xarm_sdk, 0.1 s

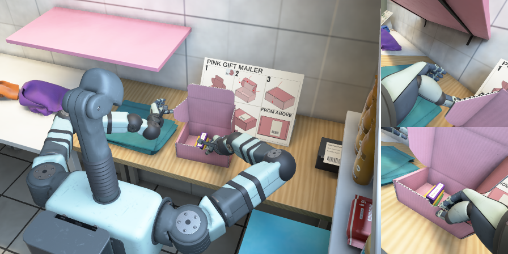R 575 -83 866, -3 48 -88, 100 7 1, 0, tips 14 33 104, 19 43 105, 4 43 104, -10 43 101. L 679 123 962, 87 -39 -29, -42 -91 -4, 66, tips 12 -1 104, 18 -79 106, 3 -79 105, -10 -79 102. Base. Camera -437 -436 1920, 70 29 -65, 37 -93 -3
right.set_servo_cartesian([575.0, -82.6, 866.3, 179.3, -28.4, 94.6])
right.set_gripper_position(0)
right.move_thumb(13.8, 33.4, 103.8)
right.move_index(18.8, 42.9, 104.9)
right.move_middle(4.3, 43.4, 103.9)
right.move_ring(-10.3, 43.1, 101.4)
left.set_servo_cartesian([679.5, 122.7, 961.8, -172.4, -73.1, -32.2])
left.set_gripper_position(693)
left.move_thumb(12.0, -0.6, 104.5)
left.move_index(17.7, -79.0, 105.7)
left.move_middle(2.8, -78.9, 105.1)
left.move_ring(-10.2, -78.9, 102.2)
base.move(0.0, 0.0, 0.0)

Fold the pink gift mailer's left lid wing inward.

right.set_servo_cartesian([574.2, -82.6, 856.5, 180.0, -28.0, 94.2])
right.move_thumb(15.9, 58.6, 91.1)
right.move_index(15.9, 28.5, 97.7)
right.move_middle(4.1, 37.9, 101.0)
right.move_ring(-9.7, 40.1, 100.2)
left.set_servo_cartesian([676.6, 104.7, 961.1, -174.5, -71.7, -34.7])
left.set_gripper_position(730)
left.move_thumb(11.8, 3.0, 104.0)
left.move_index(17.7, -78.1, 105.3)
left.move_middle(2.9, -79.1, 105.1)
left.move_ring(-10.2, -78.3, 102.1)
base.move(0.1, 0.1, 0.0)
